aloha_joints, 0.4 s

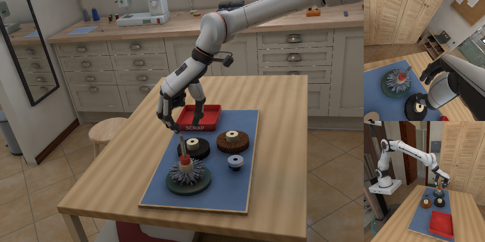R joints 17 29 79 17 53 -70, 761 -115 1028, 0 -1 -100, 93 37 0, 38, tips 22 38 176, 34 97 178, 9 97 178, -14 57 93, -30 56 84. Torso joints 503. Camera 558 783 1558, 20 -85 -49, -98 -15 -14
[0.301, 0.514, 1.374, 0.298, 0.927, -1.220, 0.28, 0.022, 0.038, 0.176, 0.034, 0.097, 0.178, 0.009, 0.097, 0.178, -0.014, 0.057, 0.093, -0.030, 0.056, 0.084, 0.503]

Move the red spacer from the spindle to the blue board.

[0.200, 0.437, 1.362, 0.191, 0.971, -1.057, 0.26, 0.021, 0.040, 0.176, 0.034, 0.096, 0.178, 0.009, 0.095, 0.177, -0.014, 0.057, 0.094, -0.030, 0.055, 0.084, 0.503]
